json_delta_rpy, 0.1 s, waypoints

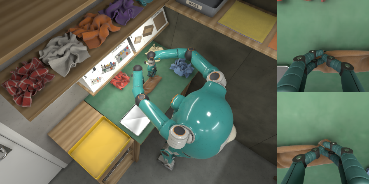R 511 -232 33, -12 1 -99, -5 -100 0, 0, tips 0 -4 143, 12 8 146, -12 3 144. L 512 -66 35, -13 -1 -99, -6 -100 2, 0, tips 0 5 143, 12 -7 146, -12 -2 144. Base. Camera 11 637 1422, 30 -41 -86, -79 -61 1

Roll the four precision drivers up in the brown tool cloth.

{"right": {"position": {"x": 0.1, "y": -0.6, "z": 0.5}, "rotation": {"roll": 0.0, "pitch": 0.1, "yaw": 0.0}, "thumb": {"thumb_x": 0.0, "thumb_y": -2.0, "thumb_z": -0.5}, "index": {"index_x": 0.0, "index_y": -0.5, "index_z": -1.0}, "middle": {"middle_x": 0.0, "middle_y": 4.0, "middle_z": 0.0}}, "left": {"position": {"x": -0.3, "y": 0.7, "z": 0.6}, "rotation": {"roll": 0.0, "pitch": 0.1, "yaw": 0.0}, "grip": 0.01, "thumb": {"thumb_x": 0.0, "thumb_y": 1.4, "thumb_z": -0.5}, "index": {"index_x": 0.0, "index_y": 0.0, "index_z": -1.0}, "middle": {"middle_x": 0.0, "middle_y": -5.3, "middle_z": 1.1}}, "base": {"forward": -0.1, "left": 0.0, "turn_left": 0.0}}
